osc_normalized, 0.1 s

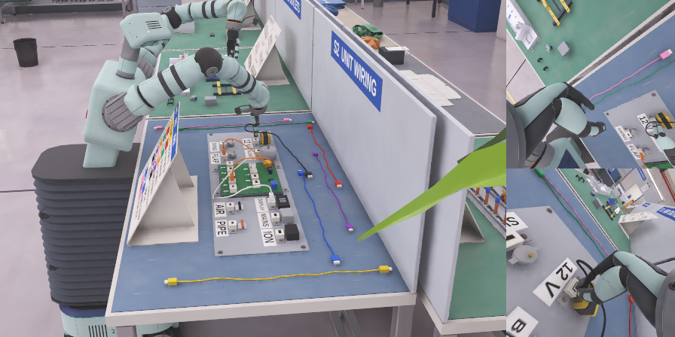R 561 32 848, 7 0 -100, 0 100 0, 9, tips 13 23 105, 13 51 106, 6 38 54. L 501 266 1068, 2 -76 -65, 34 -60 72, 17, tips 13 -19 105, 13 -60 105, 5 -36 62. Base. Camera 374 -2057 1660, 7 91 -42, 100 -9 -2

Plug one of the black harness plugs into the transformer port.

[-0.002, 0.002, -0.010, 0.000, 0.000, 0.000, 1.00, 0.000, 0.000, 0.000, 0.000, 0.000, 0.000, 0.000, 0.000, 0.000, 0.000, 0.000, 0.000, 0.000, 0.000, 0.000, 0.58, 0.000, 0.000, 0.000, 0.000, 0.000, 0.000, 0.000, 0.000, 0.000, 0.000, 0.000, 0.000]
